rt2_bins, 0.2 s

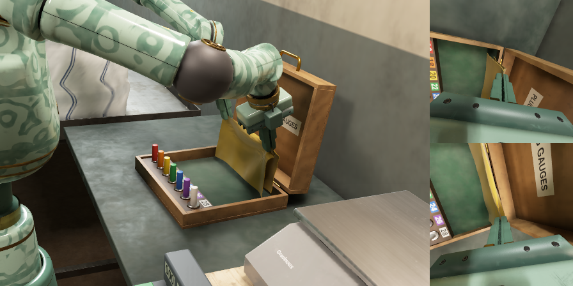R 573 -160 965, 33 20 -92, 94 1 34, 3. L 569 46 965, 34 1 -94, 94 2 34, 2. Base. Camera -28 -1107 1426, 41 83 -39, 91 -42 7

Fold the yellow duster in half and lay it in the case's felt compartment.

0 128 128 128 128 128 128 242 128 128 128 128 128 128 255 128 128 128
